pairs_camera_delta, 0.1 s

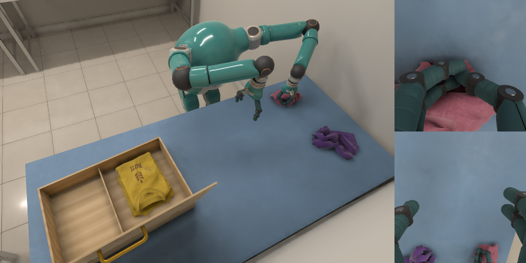R 223 -105 1011, -8 56 83, -48 -75 46, 105, tips 0 -61 146, 12 61 147, -12 61 147. L 524 -180 1387, -3 58 81, -100 -9 2, 0, tips 0 3 141, 12 -1 142, -12 -6 144. Base. Camera 1030, 5 -57 -82

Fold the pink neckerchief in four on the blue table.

R: position x=+0 y=+0 z=+0 grip=-1 thumb thumb_x=+0 thumb_y=+0 thumb_z=+0 index index_x=+0 index_y=+0 index_z=+0 middle middle_x=+0 middle_y=+1 middle_z=+0 | L: position x=+1 y=-8 z=-11 grip=+1 thumb thumb_x=+0 thumb_y=-17 thumb_z=-12 index index_x=+0 index_y=+12 index_z=-7 middle middle_x=+0 middle_y=+17 middle_z=-8 | base forward=+0 left=+0 turn_left=+0.0
